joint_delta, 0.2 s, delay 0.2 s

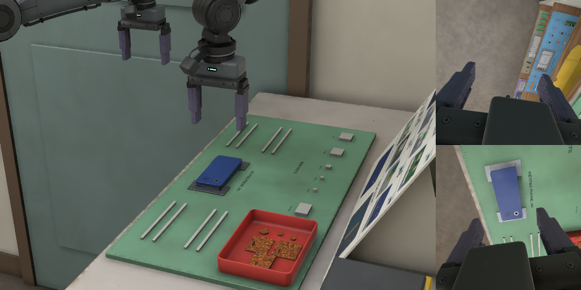R joints 26 76 -79 138 -60 -46 138, 159 -293 132, 0 0 -100, 0 -100 0, 80. L joints 14 -7 -27 86 -2 -101 30, 463 17 126, 0 0 -100, 0 -100 0, 94. Torso joints 622. Base. Camera -965 -754 661, 83 34 -43, 37 -93 -2

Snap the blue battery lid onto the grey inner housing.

done
